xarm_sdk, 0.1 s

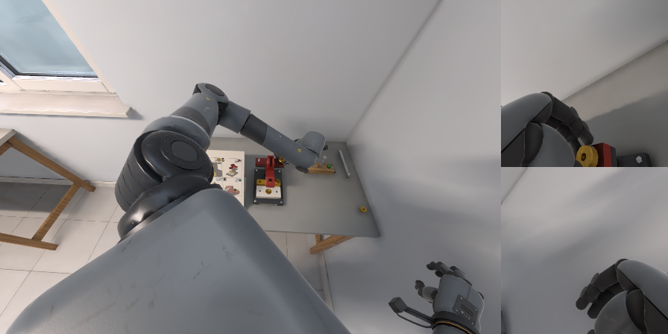R 469 -236 1005, 48 0 -88, 88 0 48, 36, tips 17 20 123, 26 73 125, 6 73 124, -13 40 66. L 510 324 926, -18 5 -98, -26 -96 0, 28, tips 17 -25 123, 26 -70 124, 6 -68 124, -13 -40 64. Base. Head 50 55. Camera 97 55 1537, 37 44 -82, 77 -64 0
right.set_servo_cartesian([468.7, -236.4, 1005.1, 151.2, 0.2, 90.1])
right.set_gripper_position(320)
right.move_thumb(17.1, 20.5, 123.5)
right.move_index(25.9, 73.1, 125.0)
right.move_middle(5.6, 73.2, 124.3)
right.move_ring(-13.1, 40.1, 66.3)
left.set_servo_cartesian([510.1, 324.4, 926.3, 179.8, 11.0, -15.3])
left.set_gripper_position(244)
left.move_thumb(17.1, -25.0, 123.4)
left.move_index(25.6, -69.6, 124.3)
left.move_middle(5.6, -68.4, 124.4)
left.move_ring(-13.1, -40.1, 64.1)
base.move(0.0, 0.0, 0.0)
head.move(50.3, 55.0)

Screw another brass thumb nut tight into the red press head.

right.set_servo_cartesian([468.6, -236.4, 1005.0, 151.2, 0.2, 90.1])
right.move_thumb(17.1, 20.6, 123.5)
right.move_index(25.6, 73.0, 125.0)
right.move_middle(5.6, 73.3, 124.3)
right.move_ring(-13.2, 40.1, 66.4)
left.set_servo_cartesian([510.0, 324.1, 926.9, 179.8, 11.0, -13.3])
left.set_gripper_position(177)
left.move_thumb(17.0, -28.9, 123.3)
left.move_index(25.7, -66.2, 124.3)
left.move_middle(5.6, -64.7, 124.4)
left.move_ring(-13.2, -40.3, 66.9)
